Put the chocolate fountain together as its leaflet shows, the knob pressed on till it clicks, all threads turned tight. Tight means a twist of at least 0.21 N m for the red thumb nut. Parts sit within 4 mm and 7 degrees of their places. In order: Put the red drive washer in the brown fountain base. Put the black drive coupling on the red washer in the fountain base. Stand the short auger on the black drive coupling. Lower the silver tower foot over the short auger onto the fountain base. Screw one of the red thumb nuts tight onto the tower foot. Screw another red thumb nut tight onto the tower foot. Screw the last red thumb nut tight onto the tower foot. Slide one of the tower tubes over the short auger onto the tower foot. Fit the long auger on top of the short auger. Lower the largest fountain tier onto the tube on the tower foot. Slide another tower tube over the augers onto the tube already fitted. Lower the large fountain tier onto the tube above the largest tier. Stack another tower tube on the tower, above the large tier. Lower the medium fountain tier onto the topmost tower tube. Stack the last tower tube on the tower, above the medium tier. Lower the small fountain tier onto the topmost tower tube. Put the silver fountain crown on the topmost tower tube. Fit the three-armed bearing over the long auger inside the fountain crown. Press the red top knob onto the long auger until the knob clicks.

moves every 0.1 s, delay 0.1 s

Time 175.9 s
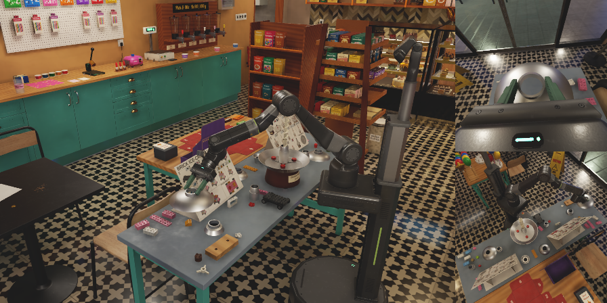C524 R462705616450557435421500561057e569618664

R529443522
R529444522
R530445523
R531446524
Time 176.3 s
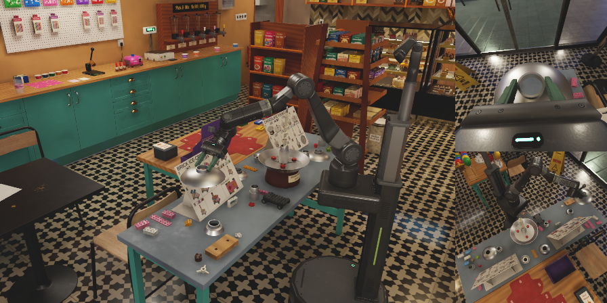C524 R474681626450557435421500561057e586602671

R532446524
R533447525
R534448525
R534449524
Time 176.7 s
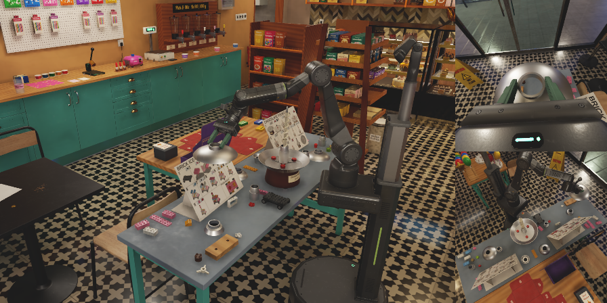C524 R487661635450557435420500561057e601593675

R532454522
R529461519
R521472513
R513482507
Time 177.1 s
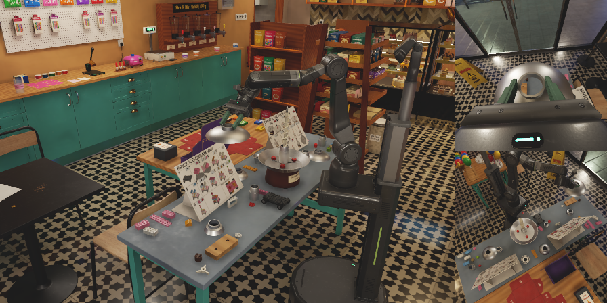C524 R500643643450557435420500561057e619586680

R506492504
R502497502
hold
hold
hold
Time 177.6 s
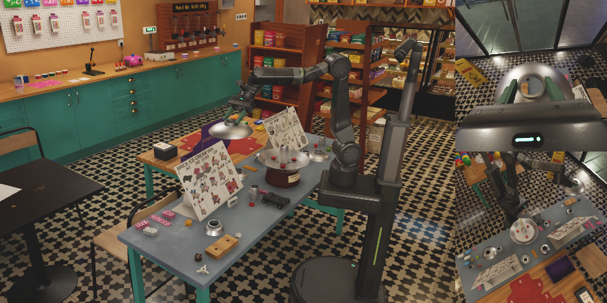C524 R502640644450557435420500561057e623585680

B498495500
B495487500
B492477500
R504497503499500501500 B489469500
B486461500
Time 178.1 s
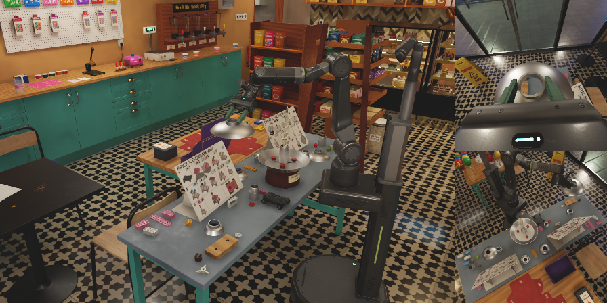C524 R505640648450557435420500561057e626585685

B483453500
B481447500
B479443500
B478440500
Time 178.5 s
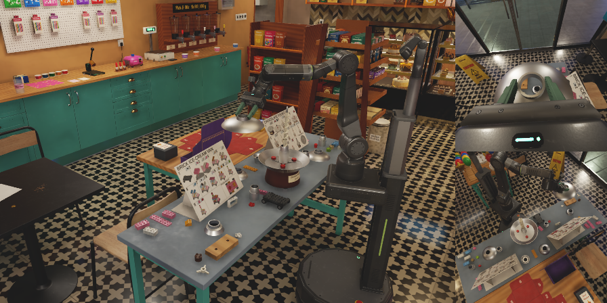C524 R518640666450557434420500560057e639585702

B477438499
B477437499
B478438500
B479440500
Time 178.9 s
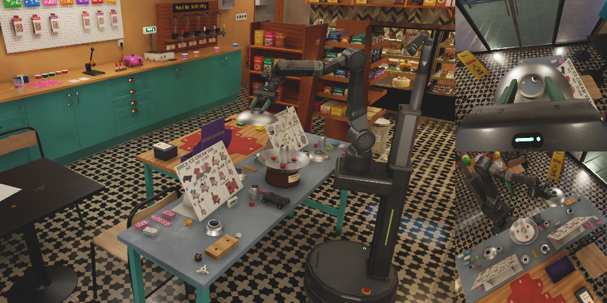C524 R538640692450556434420500561057e661585731

B479443500
B481448500
B484455500
B486462500
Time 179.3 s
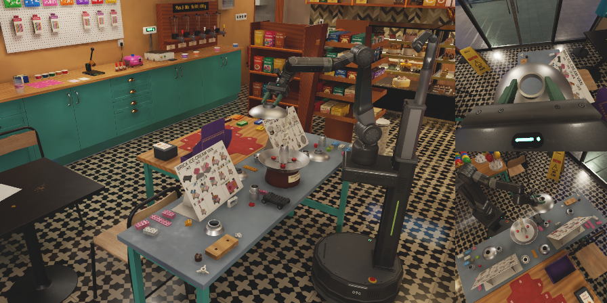C524 R552640711450556434420500561057e672585747

B489469500
B492478500
B495487500
hold
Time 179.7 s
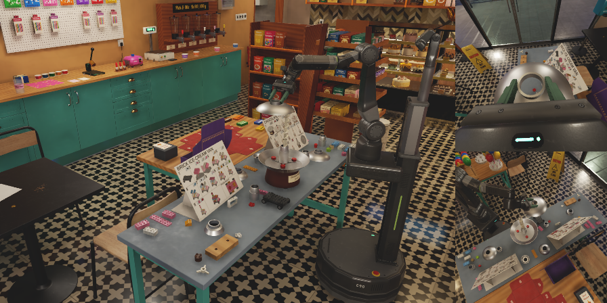C524 R561640724450556434420500561057e681585759

hold
hold
hold
hold
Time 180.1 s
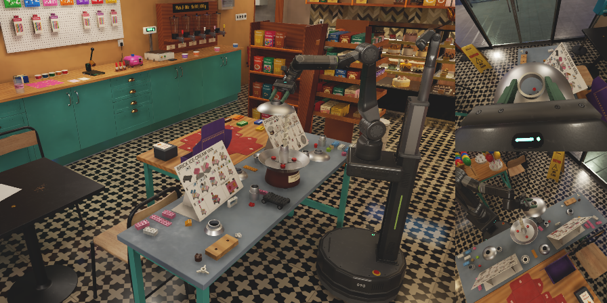C524 R561640724450557434420500561057e682585760

hold
hold
R504495505
R507490510
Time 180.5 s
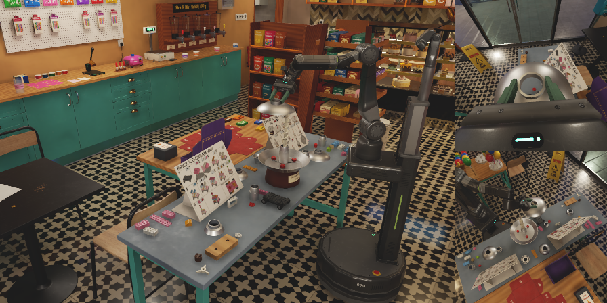C524 R561640725450557434420500561057e683585760

R514483520
R520481530
R527489540
R530501546
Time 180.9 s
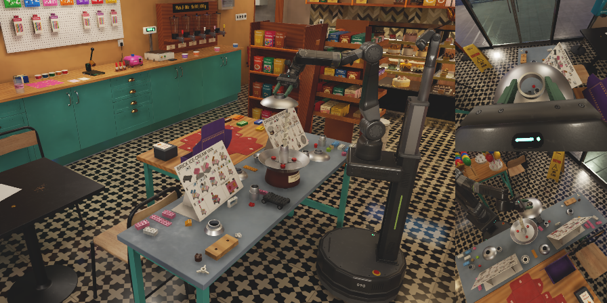C524 R568634734450556434420500561057e688584762

R528509543
R524514535
R517512524
R510508514
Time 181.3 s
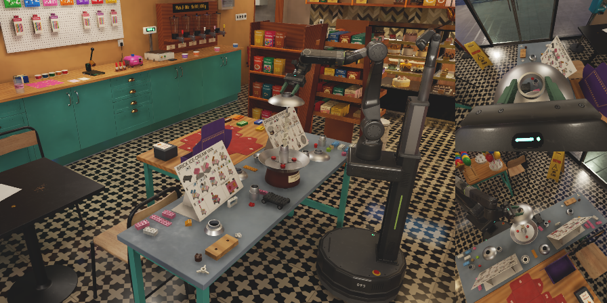C524 R579638752450556434421500561057e696582764

R504503506
hold
R501499500
hold
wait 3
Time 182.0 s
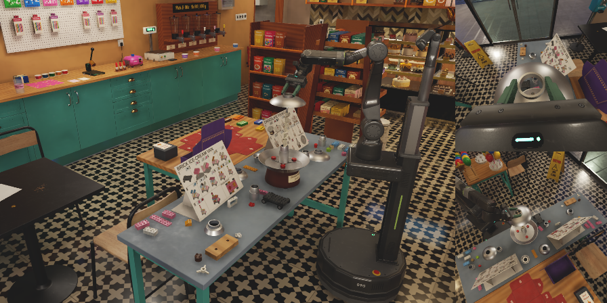C524 R581640754450556434420500561057e697582764

R501499499
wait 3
R500506500501500500500
R500514501
R500521501
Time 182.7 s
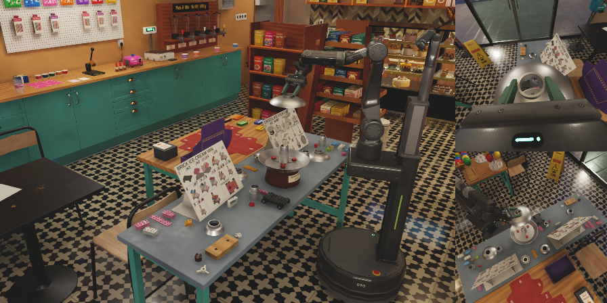C524 R581642754450557435420500561057e696582765

R501525500
R502528500
R502528500
R501529501
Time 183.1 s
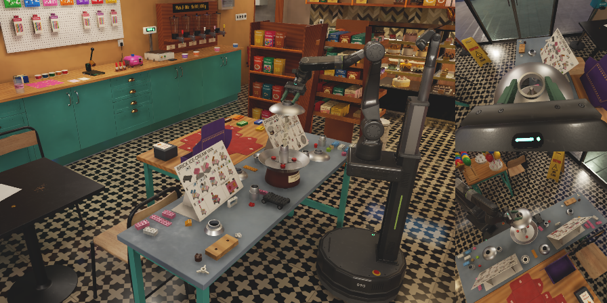C524 R581654754450557435420500561057e692583765

R501532501
R501537500
R501541500
R501543501
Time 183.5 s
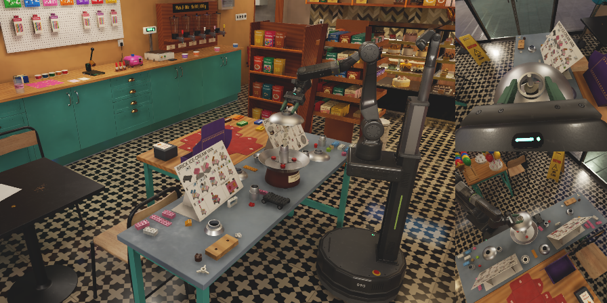C524 R581670754450557435420499561057e683585767

R501544501500500499500
R502544500
R502543500
R502542500
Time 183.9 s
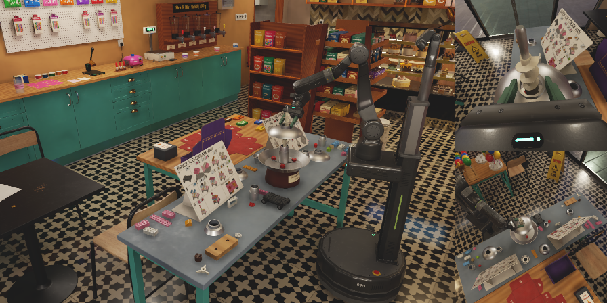C524 R581690754450557435420500561057e670589771

R501541500
R501533500
R502523501
R502517501
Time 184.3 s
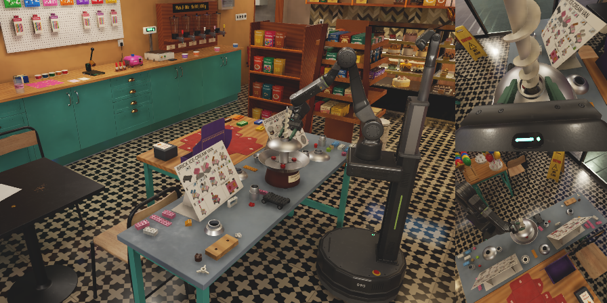C524 R580705754451557435420500561057e660593774

R502514500
R501511500
R501508500
R501504500
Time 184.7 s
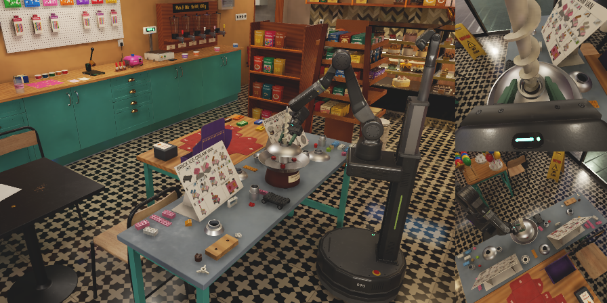C524 R580712754450557435420500561057e654597776

hold
R502499501
hold
R502500500
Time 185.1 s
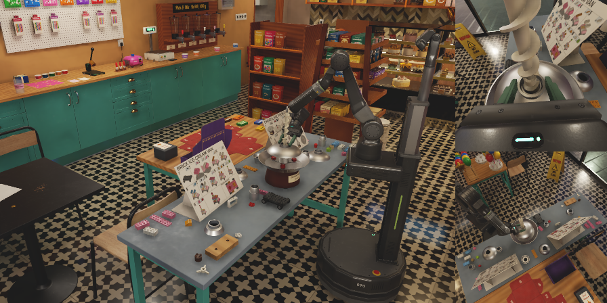C524 R581713754450557435420500561057e653597776

R501505500
R501510500
R501512501
R502512501
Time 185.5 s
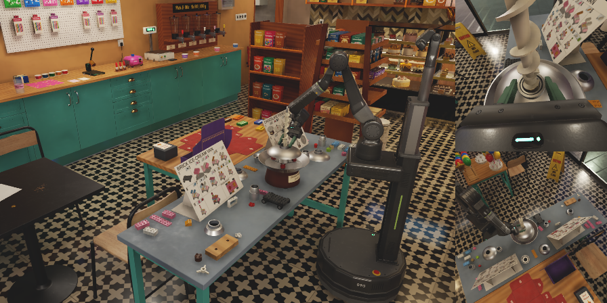C524 R581717754451557435420500560057e650599778

R502507501
hold
hold
R501501501500500500517
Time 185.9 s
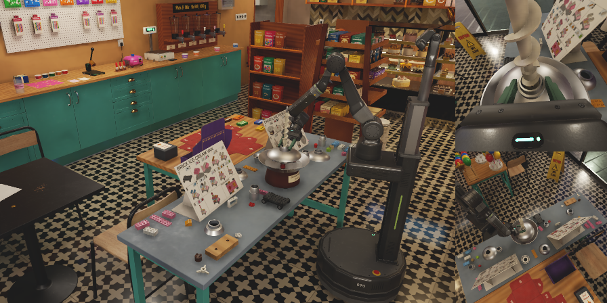C524 R581719754450557434420500561057e648600778

hold
hold
hold
hold
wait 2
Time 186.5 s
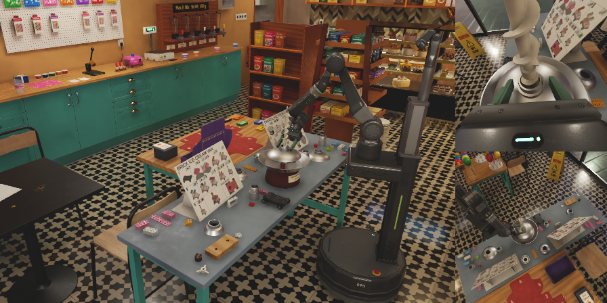C524 R581720754450557435420500561074e648601779

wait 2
R505495504
R510491510
R517485519
R522480528500500500496
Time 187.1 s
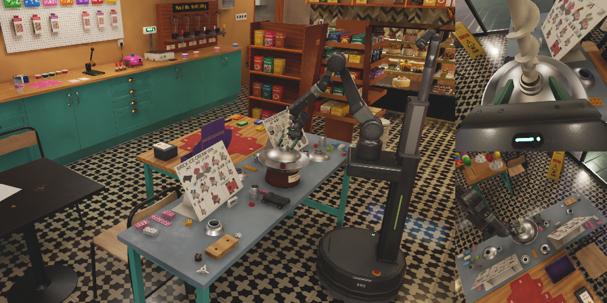C524 R583717757450557435420500561074e653598780

R528480538
R532483545500501500500
R534491550500502500500
R535498551500502500500
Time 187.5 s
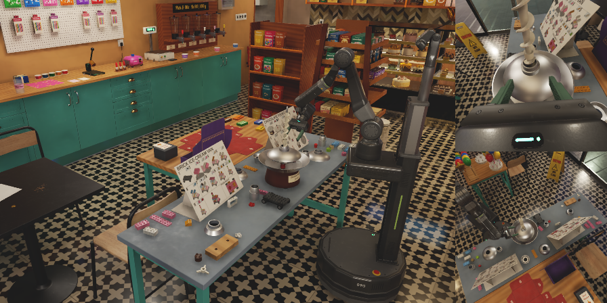C524 R594710772450557435421500561074e662594785

R535503552500502500500
R535505551500502500500
R535507551501503500500
R535508551501503500500
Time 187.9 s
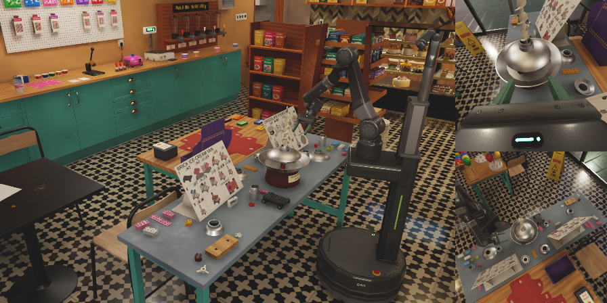C524 R612711798447557437423500564070e671595799

R535509551500503500500
R536510550500503500500
R536512550500503499500
R535513550500503499500
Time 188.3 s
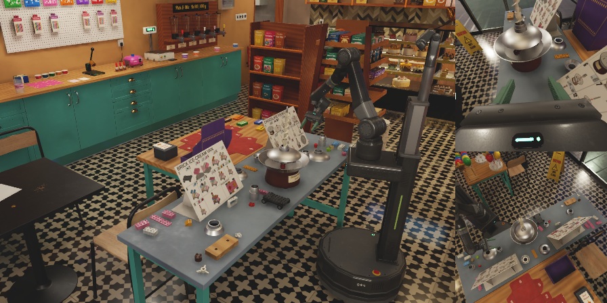C524 R626714817444557439426500568070e675598810

R534514550501503500500
R535515549501503500500
R535516549500503500500
R534517549500503500500
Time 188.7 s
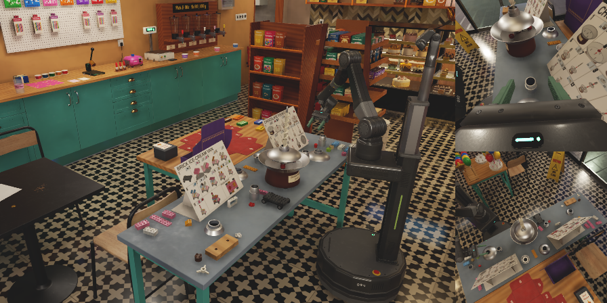C524 R643721842441557442430500571070e685608829

R533518549501503500500
R533519549501503500500
R532520549501503499500
R531521549500503499500
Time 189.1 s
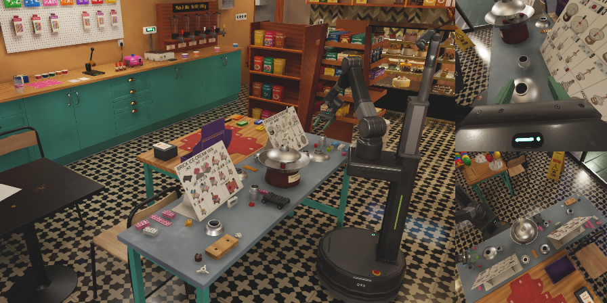C524 R657728862439557445433500574070e691617840

R530522548500503500500
R528523548501503500500
R524523543501503500500
R519521536501503500500
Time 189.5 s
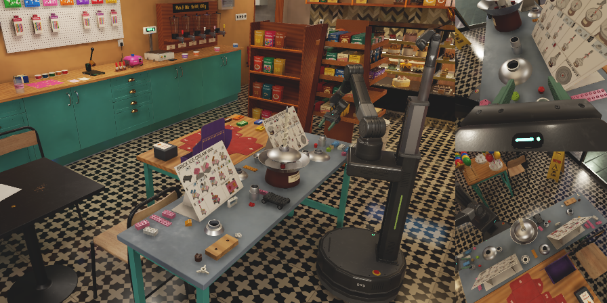C524 R670737883437557447436500577070e700632853

R513515526
R507508515500501500500
R503503506
hold
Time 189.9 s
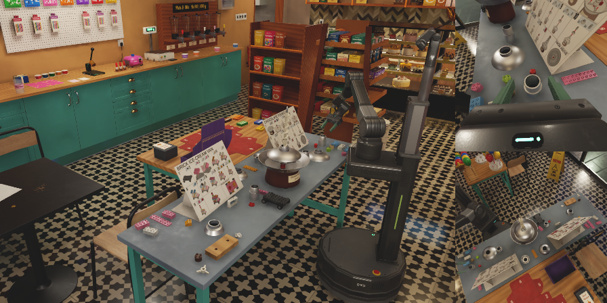C524 R677744896436557449438500578070e704643860

hold
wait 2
R499500499
R499500498
hold
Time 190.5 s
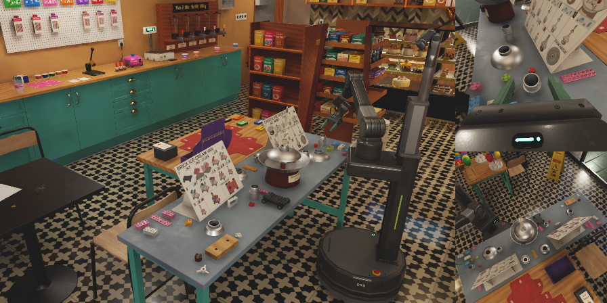C524 R677745896435557449438500579070e704644860

hold
hold
R497502497
R494506494
R490513491
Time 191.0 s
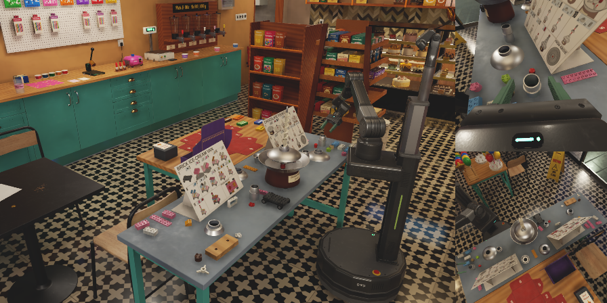C524 R676746895435557449438500579070e703644860

R488519489
R490521491
R493521494
R496518496
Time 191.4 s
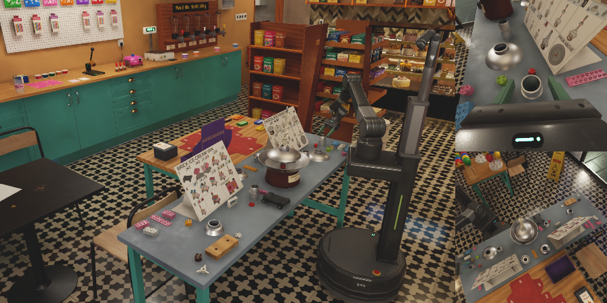C524 R672754892435557449438500579070e701647861

R498512497
R500506498
hold
hold
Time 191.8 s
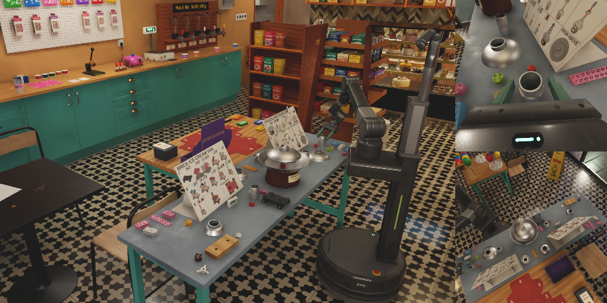C524 R671759891435557449438500579070e700651863

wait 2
R500499499500501499460
R500499499500501500460
R500499499500500500460
R500499499500500500460
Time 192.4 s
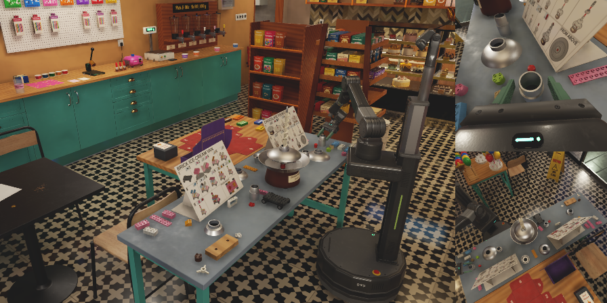C524 R671759891435557450439500579049e700651863

R500499499501500500490
R500499499501500500490
R500499500500500500490
hold
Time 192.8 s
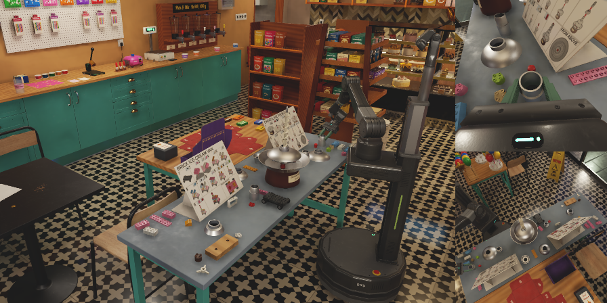C524 R671759891435558450439500579047e700650863

hold
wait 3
R500493499
R500485498
R497472493500499500500
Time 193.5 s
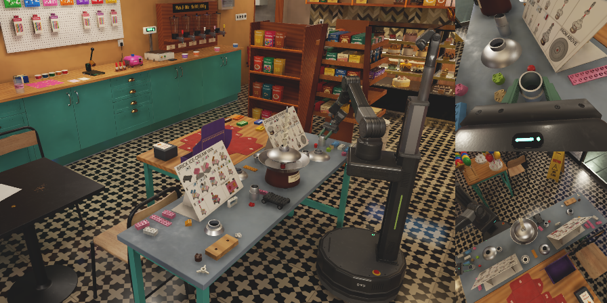C524 R671757891435558450439500579047e700648862

R494461488
R489454480500498500500
R484450472
R481449468500498500500
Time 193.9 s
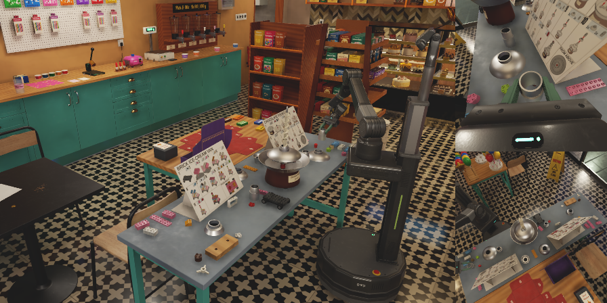C524 R668742886436558449438500578047e699636856

R481450467500497500500
R480452466
R479453465500498500500
R479454464500498500500
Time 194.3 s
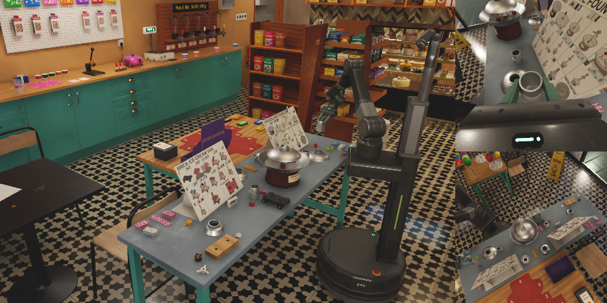C524 R659721872438558448435500576047e694616840

R478455463499497501500
R477457462
R477458462500498500500
R477458461500498500500
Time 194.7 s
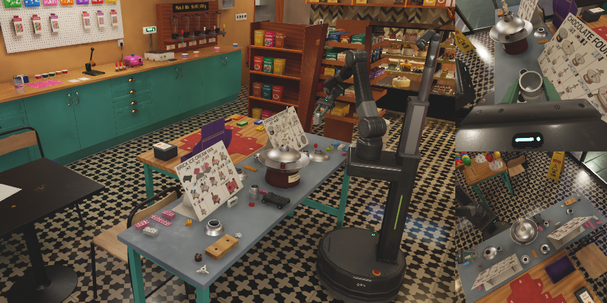C524 R648699854440558445433500574047e690598816

R476459460500498500500
R475460460500498500500
R475461459499498501500
R475462458499498501500
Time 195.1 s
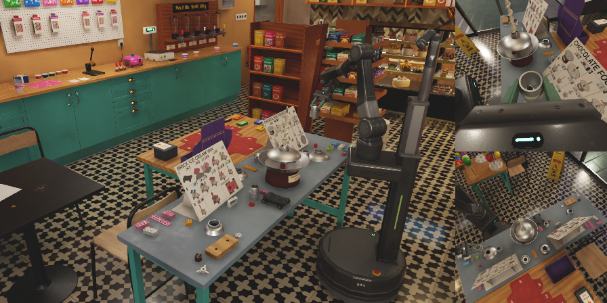C524 R638684839442559444431500572047e691590801

R474463458500498500500
R473463458500498500500
R474464457500498501500
R473466456500498501500
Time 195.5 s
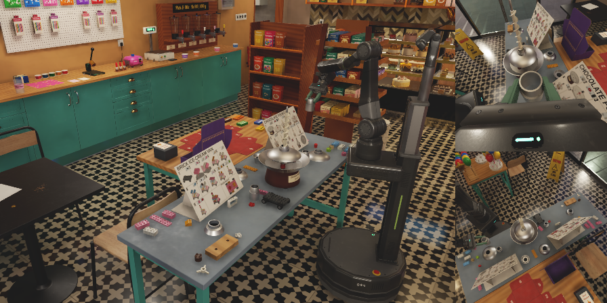C524 R624666818444559442428500570047e696584778

R472467456500498500500
R472468456499498500500
R471469456499498501500
R470470455500498501500
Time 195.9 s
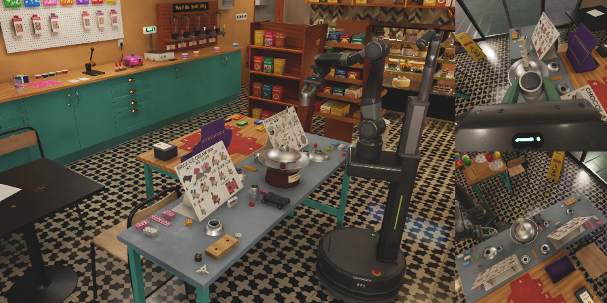C524 R614653801445559440426500568047e700582769

R470472454500498501500
R469474454500498501500
R468477454500498500500
R467481453499497500500
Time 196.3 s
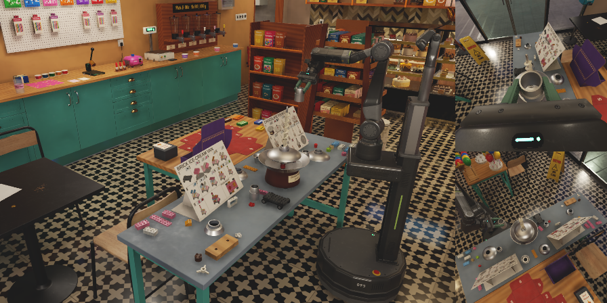C524 R600641781447558438424500565047e704582764

R467485453499497501500
R469493457500498501500
R474500464500498501500
R481504476
